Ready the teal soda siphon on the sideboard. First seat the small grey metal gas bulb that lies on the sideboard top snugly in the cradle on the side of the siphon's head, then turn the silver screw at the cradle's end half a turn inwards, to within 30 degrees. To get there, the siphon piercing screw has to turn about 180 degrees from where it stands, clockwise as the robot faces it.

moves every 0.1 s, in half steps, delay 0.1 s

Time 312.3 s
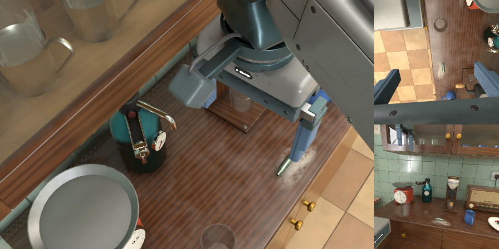C556 R511601315500600500423500564110e551565239

hold
R505510507
R513528518499500502500
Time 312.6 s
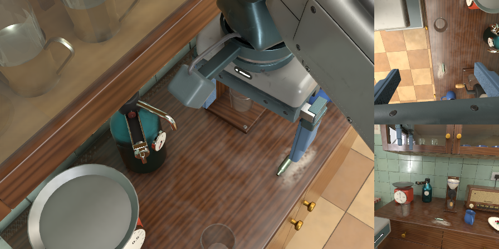C556 R512603316500600500423500563110e551565239

R524552532495502504500
R533574546493504510494
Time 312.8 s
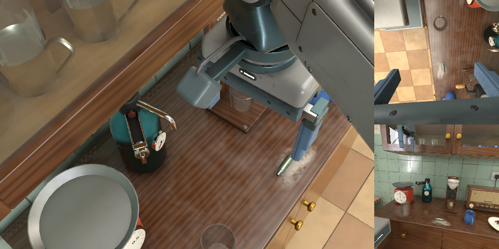C556 R514607318498600499423500564110e550565240

R536588552486506518500
R537592555482508522487
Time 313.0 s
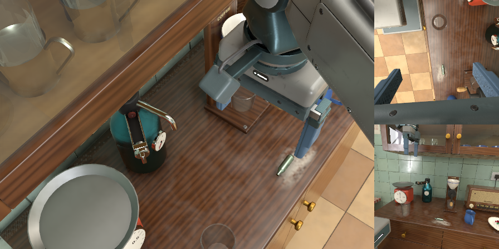C556 R517617324492600494424498565104e547566243

R537592555480510526500
R536590552479510528488
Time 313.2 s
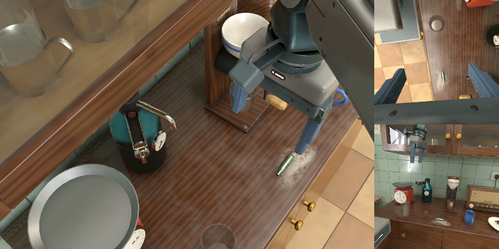C556 R521627330483598487427496568093e542567250

R538590553479510528500e454536594
R536590552477508527489
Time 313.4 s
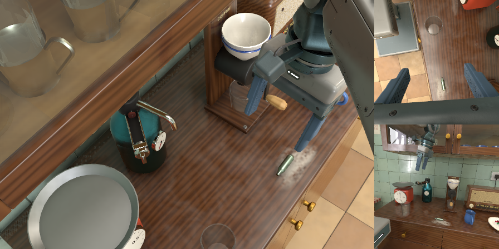C556 R525636335472594480430495571081e537571260

R533590550476508526500
R534590549476508526488
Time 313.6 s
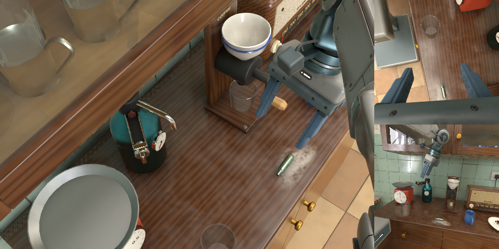C556 R528646341463589472432495574070e534577272

R534592547476508526500
R533592546476508526489
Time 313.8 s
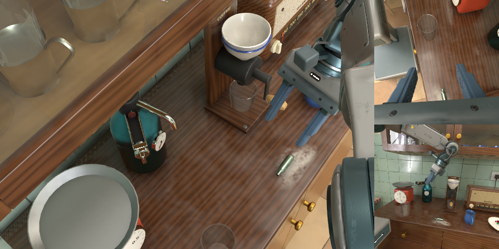C556 R532656346454582466435495576058e535584285

R531594545476508526500
R529594544476508526497
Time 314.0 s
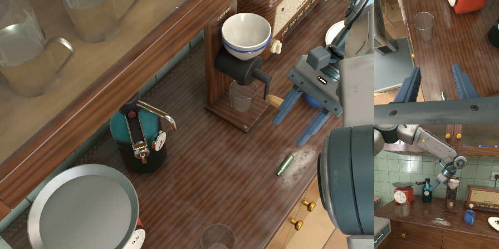C556 R535666351445573460438496578047e539594297

R530596542477506522500e569592589
R529598540479506519500e578590576
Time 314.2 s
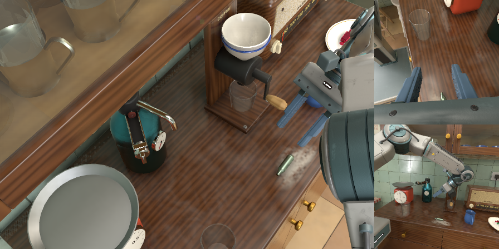C556 R538676356439565455439498580044e545604307

R527594536486504513500e573584560
R520590531495502506500e551576544
